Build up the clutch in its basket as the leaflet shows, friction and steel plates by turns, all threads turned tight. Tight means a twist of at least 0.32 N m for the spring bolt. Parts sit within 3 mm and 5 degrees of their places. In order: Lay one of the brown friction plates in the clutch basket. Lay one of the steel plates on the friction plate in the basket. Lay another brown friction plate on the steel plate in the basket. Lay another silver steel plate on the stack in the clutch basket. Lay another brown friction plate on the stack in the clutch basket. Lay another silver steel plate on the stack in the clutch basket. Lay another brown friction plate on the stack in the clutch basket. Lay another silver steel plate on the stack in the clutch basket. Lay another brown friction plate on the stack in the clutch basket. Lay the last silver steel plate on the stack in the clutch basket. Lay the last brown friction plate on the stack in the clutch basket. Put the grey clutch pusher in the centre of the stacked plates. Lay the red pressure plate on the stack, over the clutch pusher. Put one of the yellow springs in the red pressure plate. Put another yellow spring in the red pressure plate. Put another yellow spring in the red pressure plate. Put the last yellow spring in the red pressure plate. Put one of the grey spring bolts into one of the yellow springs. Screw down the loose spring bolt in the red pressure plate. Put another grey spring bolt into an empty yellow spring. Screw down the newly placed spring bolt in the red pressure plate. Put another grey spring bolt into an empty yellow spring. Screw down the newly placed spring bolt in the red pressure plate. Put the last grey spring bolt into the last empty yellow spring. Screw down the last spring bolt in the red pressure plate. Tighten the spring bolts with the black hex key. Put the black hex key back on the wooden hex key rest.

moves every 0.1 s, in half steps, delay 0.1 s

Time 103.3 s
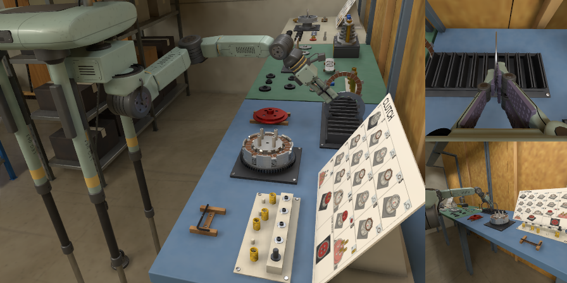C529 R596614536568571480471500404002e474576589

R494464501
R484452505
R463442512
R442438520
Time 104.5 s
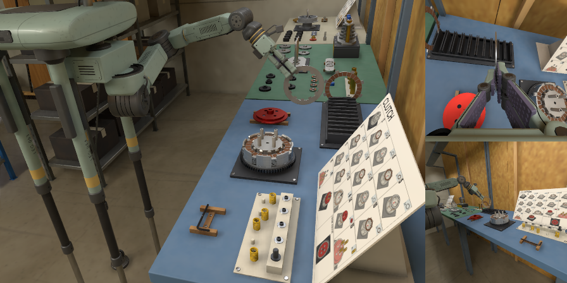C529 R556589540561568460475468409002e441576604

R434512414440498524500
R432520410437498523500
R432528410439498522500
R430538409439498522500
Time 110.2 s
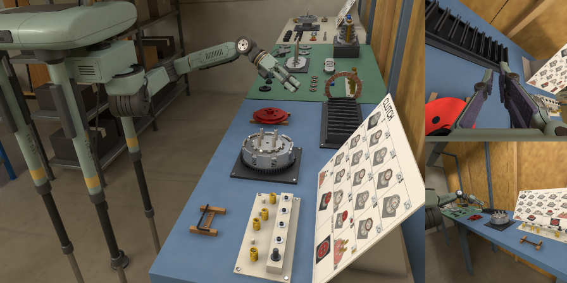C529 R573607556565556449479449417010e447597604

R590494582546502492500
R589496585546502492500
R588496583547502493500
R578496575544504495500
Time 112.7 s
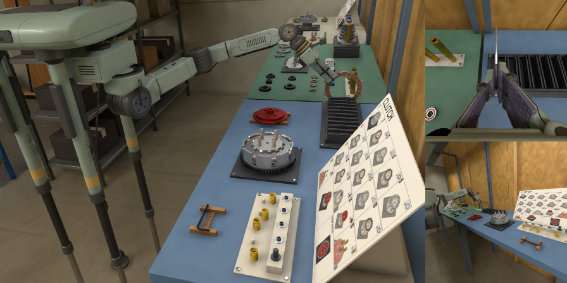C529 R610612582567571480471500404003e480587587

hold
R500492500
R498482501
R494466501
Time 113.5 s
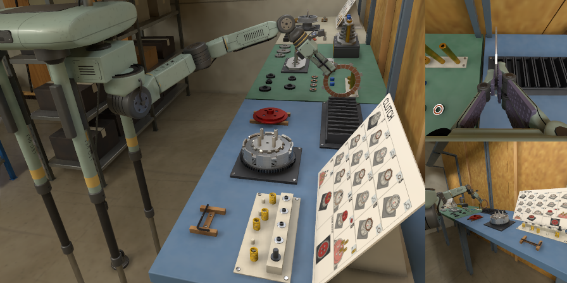C529 R605602584568571480471500404002e474581590

R404454530494500501500
R396462528489500504500
R399468517482500508500
R407476492472500512500
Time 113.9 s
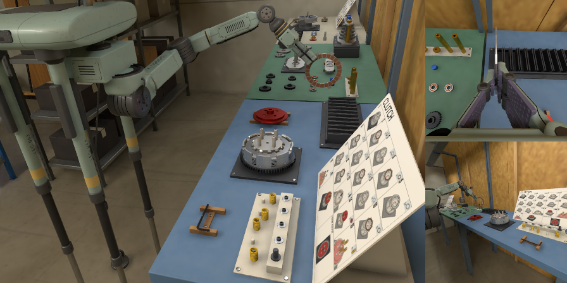C529 R584592589567571477472495404002e456579599

R419484460466500513500
R427492427462500515500
R435498404461500516500
R439502392461500516500
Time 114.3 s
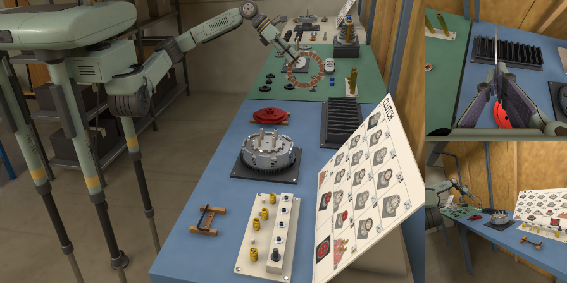C529 R568589579561569461475470408002e446582603

R438504390460498514500
R437506388460498514500
R438508386458500515500
R440512389460500514500
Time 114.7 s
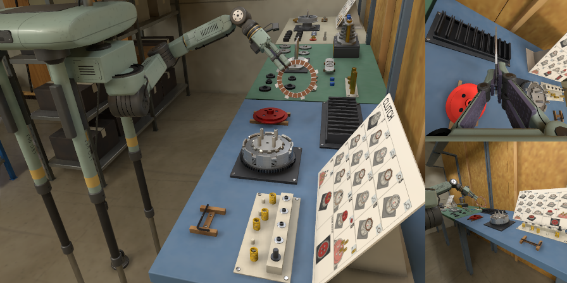C529 R555590556556561444481443420002e438588606

R440518389460500514500
R438522390460500514500
R441524391461500513500
R440526389462500515500
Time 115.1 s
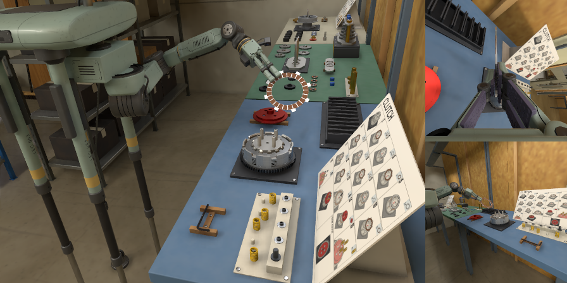C529 R543594533551548429488422439002e432597607

R441530391462500515500
R443536399460498514500
R448542407460498514500
R457544423460500514500
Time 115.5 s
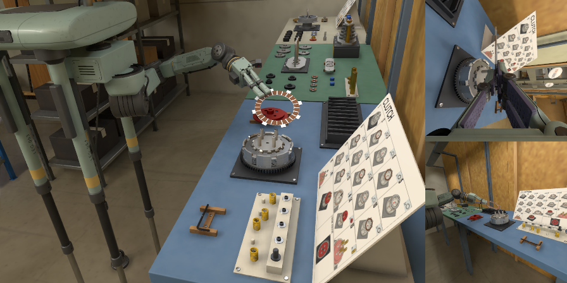C529 R531601510548532418498407462002e428608607

R467544440463500512500
R478536462471498510500
R486524476481498507500
R494512490491500505500
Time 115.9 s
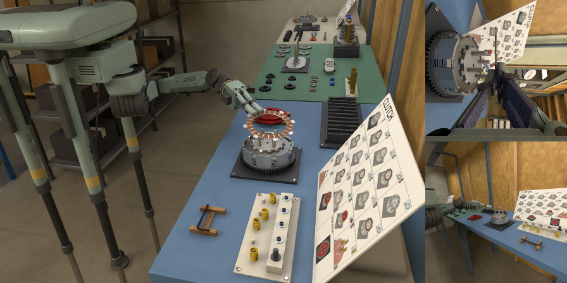C529 R525609499547516413505401485002e425621604

hold
hold
hold
R500508500
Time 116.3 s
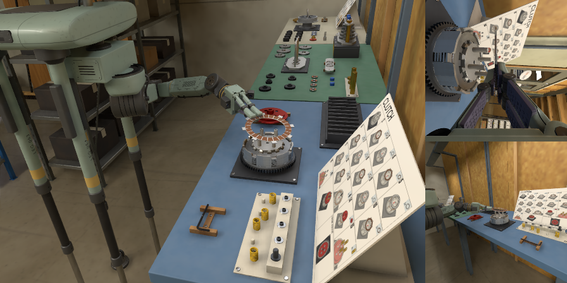C529 R525611498547514413507401487002e425621604

R498522501
R499538503
R501548502
R500544500500502500500
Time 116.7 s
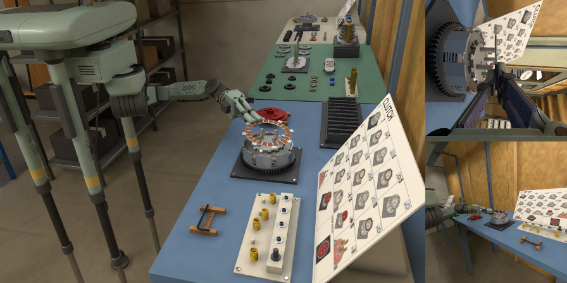C529 R525619499547514413507401488002e423627603

R500534500
R498522501
R500512500
hold
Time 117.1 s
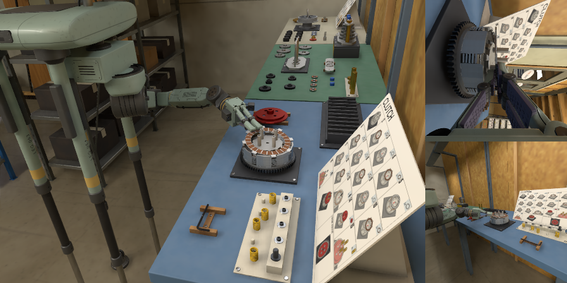C529 R524623499546514412507401488002e422630601

hold
hold
R500498500500500500510
R500498500500500500503
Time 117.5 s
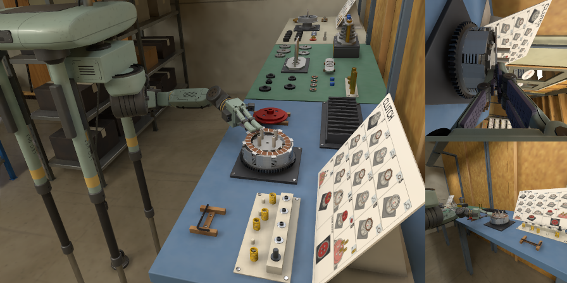C529 R524623499546515412507401487005e422630601

R500496500
R498498501
R494496510
R489496518
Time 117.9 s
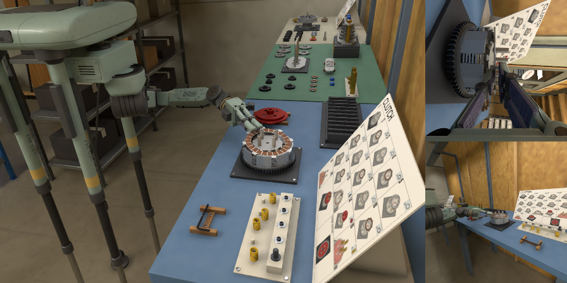C529 R524622499546515412507401487008e421630601

R488496523
R489496520
R494498513
hold
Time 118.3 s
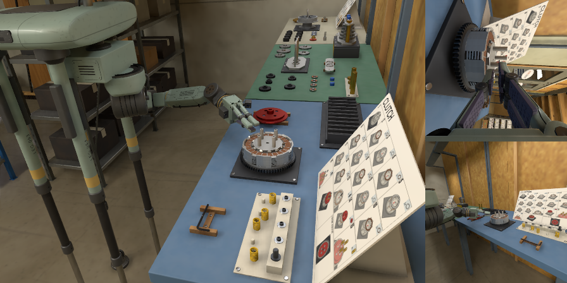C529 R522621503546514412507401487008e416631601

hold
hold
R499490503
R496480505
R493466500503500501500
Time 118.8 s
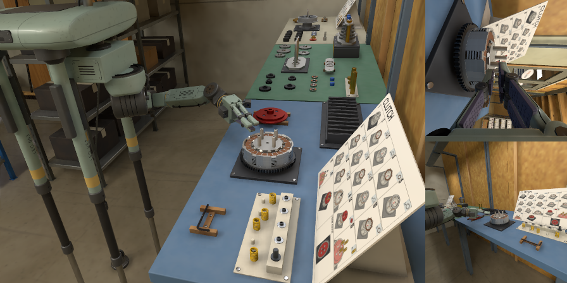C529 R522620504546514412507401487008e416630601

R491456489506500503500
R491452461516500507500
R490456434523500512503e567334531
R490464407530500515500e597304511
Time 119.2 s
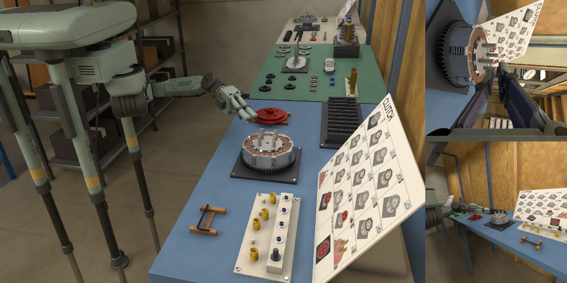C529 R520611499545524414511403479008e424607607

R490470388533500518505e621298481
R490478376534500519500e637322453
R493484377536498518507e646356422
R499496380535498517500e655406405
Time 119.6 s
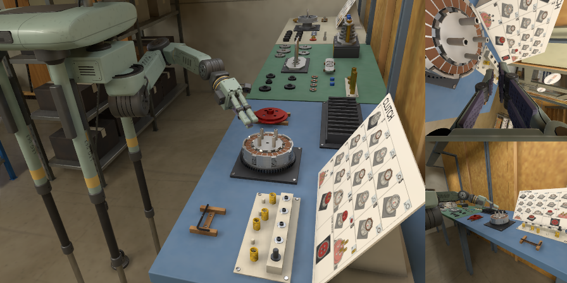C529 R518606475540550423523413456009e452569598

R503504378535500517506e668456388
R507512378536500518500e675494368
R509518381536498518503e655502349
R508520379536498518500e637516334
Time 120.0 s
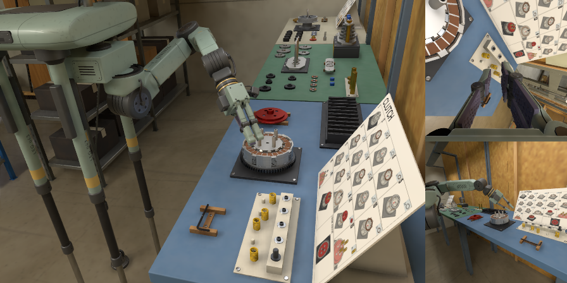C529 R519607449531573439534432435019e488564571

R507520380536498518500e610518320
R506524376537498520500e581502309
R507522378536498518504e556508306
R508522379536500518500e533514302
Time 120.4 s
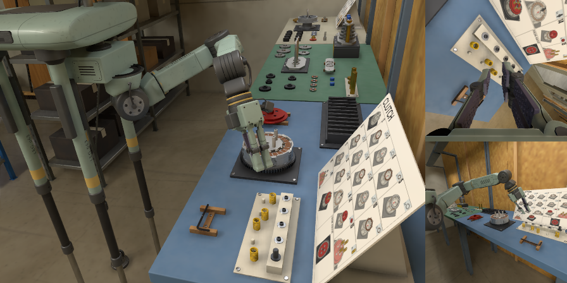C529 R521611423520590461543456421021e507566531

R508526382536500518500e506512304
R506530388535500517500e482510311
R506534395531500514500e466520318
R505540405526500513500
